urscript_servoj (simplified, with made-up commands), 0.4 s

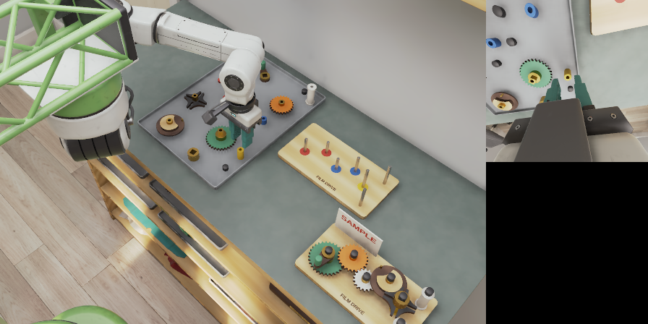R joints -56 82 99 121 -79 -87 -66, 672 -28 900, 0 0 -100, 0 -100 0, 29. Torso joints 407. Base. Camera 87 -632 1916, 42 43 -80, 70 -71 -2
servoj([-0.9786, 1.4347, 1.7255, 2.1171, -1.3769, -1.5108, -1.1540])
rq_move(175)
set_torso([0.407])
set_base([0.000, 0.000, 0.0000])

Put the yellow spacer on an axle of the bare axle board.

servoj([-0.9827, 1.3838, 1.7883, 2.1096, -1.3011, -1.4840, -1.1582])
set_base([0.000, 0.000, -0.0003])
